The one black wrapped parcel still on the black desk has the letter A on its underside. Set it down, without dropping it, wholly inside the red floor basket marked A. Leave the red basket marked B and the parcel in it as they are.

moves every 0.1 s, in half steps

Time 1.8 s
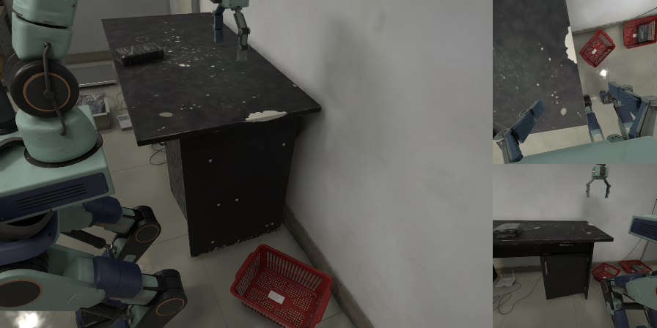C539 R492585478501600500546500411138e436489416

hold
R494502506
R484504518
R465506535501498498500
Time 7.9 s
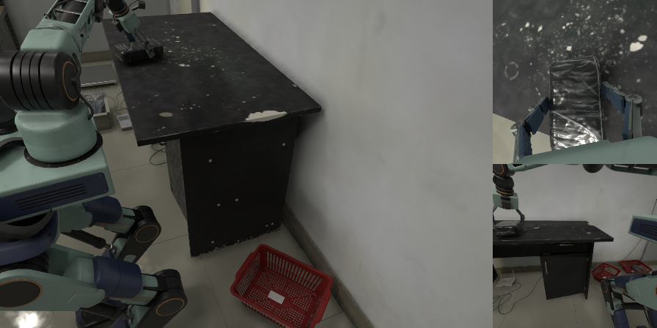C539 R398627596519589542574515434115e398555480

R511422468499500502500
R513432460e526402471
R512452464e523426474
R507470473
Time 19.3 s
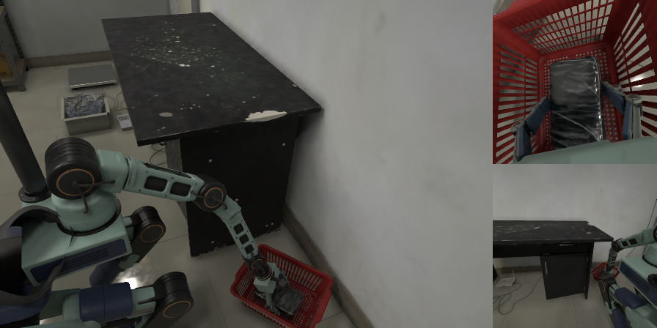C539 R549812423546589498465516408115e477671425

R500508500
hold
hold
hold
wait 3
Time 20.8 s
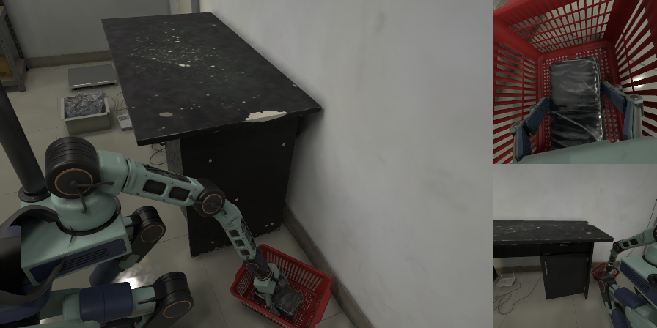C539 R549813423546589497465515407117e477673422

hold
hold
R502494501
R503480499
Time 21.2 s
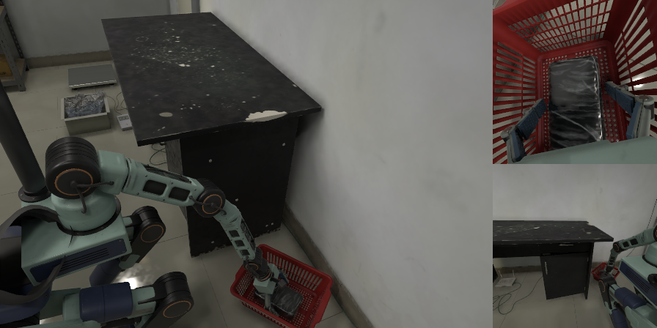C539 R549813423546589497465515407130e477673422

R501462498
R501438498
R500418500500500500508
R500406500
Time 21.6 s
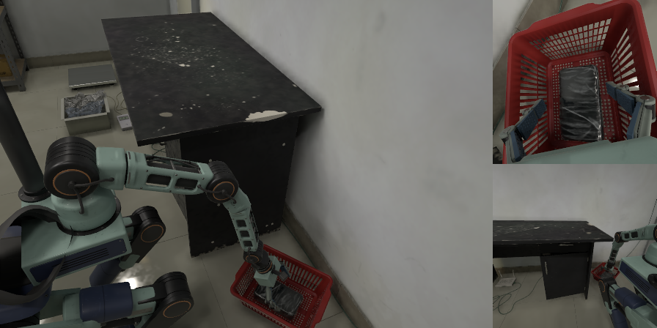C539 R549798423547588498466516407135e487656421

R498400499
R500394500e530384491
R501400498e521396492
R501408496e511406497
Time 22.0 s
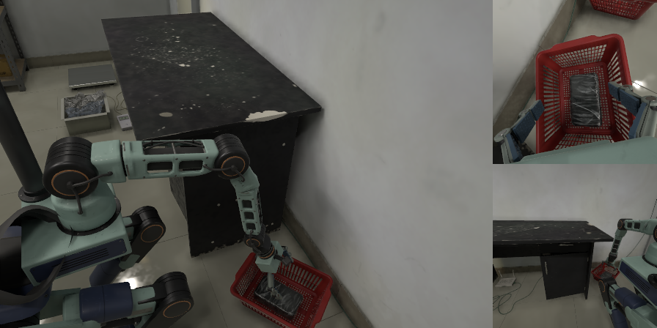C539 R549776423547588498466516407138e493632419

R498428499e503424503
R503448499e498448506
R501470498
hold
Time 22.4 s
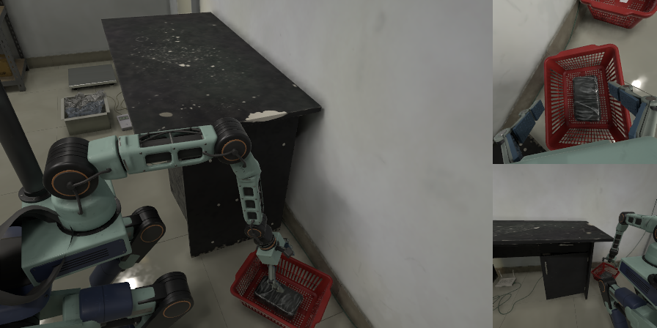C539 R549766422546589498466516407138e494620419

hold
R500500500
hold
R500500500
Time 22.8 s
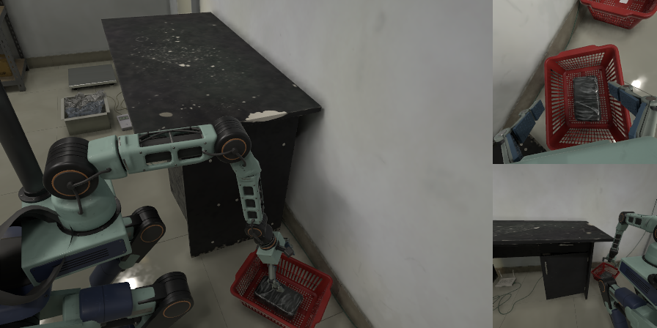C539 R549766422546589498465515407138e494620419

hold
hold
hold
hold
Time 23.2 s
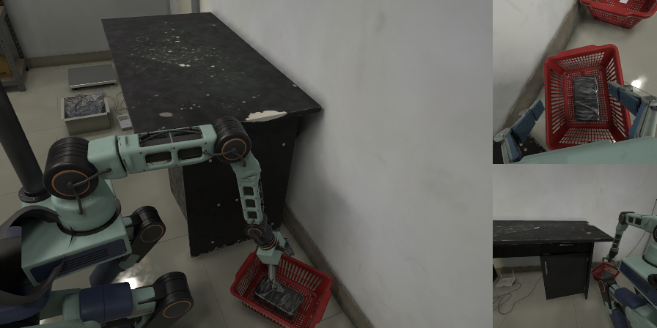C539 R549766422546589498465515407138e494620420

hold
hold
hold
hold
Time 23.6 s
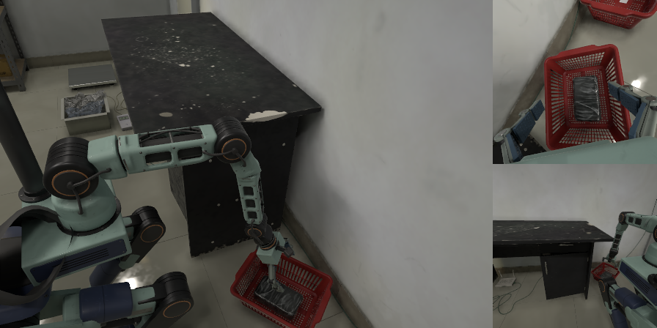C539 R549766422546589498465515407138e494620420

done
